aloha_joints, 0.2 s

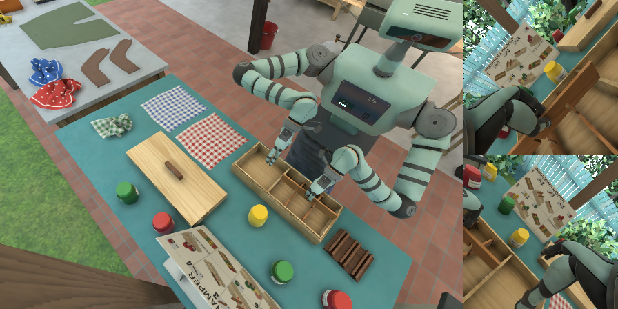R joints 78 54 -57 130 93 -121 127, 456 -105 980, 0 0 -100, 100 0 0, 81, tips 13 -10 103, 18 89 104, 3 90 105. L joints 47 29 -42 125 64 -132 109, 460 70 893, 7 -1 -100, -100 4 -7, 0, tips 13 -31 103, 18 -43 105, 2 -43 105. Torso joints 218. Base. Camera 934 40 1646, -44 -33 -83, -68 73 7
[0.828, 0.508, -0.740, 2.182, 1.111, -2.298, 1.899, 0.00, 0.013, -0.031, 0.103, 0.018, -0.043, 0.105, 0.002, -0.043, 0.105, 1.358, 0.937, -0.991, 2.263, 1.632, -2.112, 2.209, 1.00, 0.013, -0.010, 0.103, 0.018, 0.089, 0.104, 0.003, 0.090, 0.105, 0.218, 0.000, 0.000, 0.000]

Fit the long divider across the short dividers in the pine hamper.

[0.824, 0.514, -0.745, 2.176, 1.109, -2.272, 1.873, 0.00, 0.017, -0.063, 0.084, 0.016, -0.021, 0.092, 0.005, -0.030, 0.097, 1.357, 0.937, -0.991, 2.263, 1.632, -2.112, 2.209, 1.00, 0.013, -0.010, 0.103, 0.018, 0.089, 0.104, 0.003, 0.090, 0.105, 0.218, 0.000, 0.000, 0.000]
